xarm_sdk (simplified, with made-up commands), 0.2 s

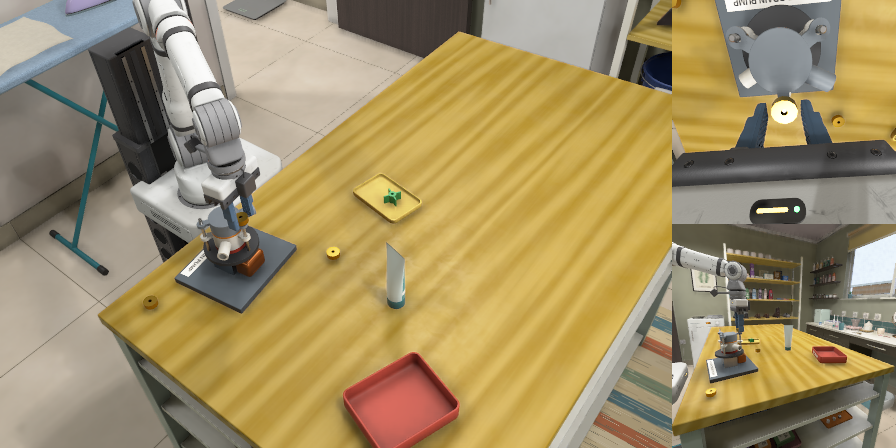R 466 -200 171, 1 0 -100, -14 99 0, 37. Camera 1236 -738 1025, -49 52 -70, 77 63 -7
arm.set_servo_cartesian([465.6, -199.7, 171.2, -179.9, 0.4, -171.8])
arm.set_gripper_position(286)

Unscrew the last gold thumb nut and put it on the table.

arm.set_servo_cartesian([464.5, -199.5, 170.9, -179.8, 0.4, -204.8])
